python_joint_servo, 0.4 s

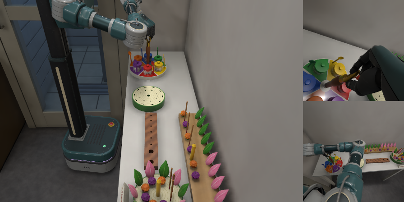R joints 76 13 -85 122 45 -116 113, 416 73 217, 1 0 -100, 96 -27 1, 4, tips 15 33 125, 16 60 125, 6 44 75, -10 40 66, -22 39 60. Torso joints 747. Base. Camera 560 -1229 841, -7 76 -64, 99 10 2
arm.servo_j([1.330, 0.223, -1.489, 2.132, 0.780, -2.032, 1.969])
arm.gripper.move(0.004)
arm.move_thumb(0.015, 0.033, 0.125)
arm.move_index(0.016, 0.060, 0.125)
arm.move_middle(0.006, 0.044, 0.075)
arm.move_ring(-0.010, 0.040, 0.066)
arm.move_little(-0.022, 0.039, 0.060)
torso.move(0.747)
base.move(0.000, 0.000, 0.000)

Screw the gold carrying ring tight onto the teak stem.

arm.servo_j([1.426, 0.186, -1.562, 2.084, 0.915, -2.034, 2.170])
arm.gripper.move(0.005)
arm.move_thumb(0.016, 0.033, 0.125)
arm.move_index(0.015, 0.065, 0.126)
arm.move_middle(0.006, 0.043, 0.075)
arm.move_ring(-0.011, 0.040, 0.066)
arm.move_little(-0.021, 0.039, 0.060)
